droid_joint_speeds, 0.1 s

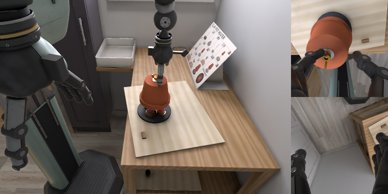R joints 148 57 -126 135 -80 31 72, 375 -279 410, 0 0 -100, 0 100 0, 126, tips 0 -75 145, 23 74 147, 0 74 147, -23 74 147. L joints 110 35 -121 116 -66 7 -92, 466 175 232, -1 0 -100, 18 -98 0, 52, tips 0 34 145, 23 -102 130, 0 -35 147, -23 -102 130. Torso joints 911. Base. Camera 587 -430 642, -22 73 -64, 95 30 1

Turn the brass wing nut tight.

[0.00, 0.00, 0.01, 0.01, 0.00, 0.00, 0.01, 0.00, 0.000, 0.000, 0.000, 0.000, 0.000, 0.000, 0.000, 0.000, 0.000, 0.000, 0.000, 0.000, -0.09, -0.12, 0.15, -0.05, -0.08, 0.01, 0.87, 0.61, 0.000, 0.000, 0.000, 0.000, -0.005, -0.010, 0.000, 0.000, 0.000, 0.000, 0.000, 0.000, 0.000, 0.000, 0.000, 0.00]
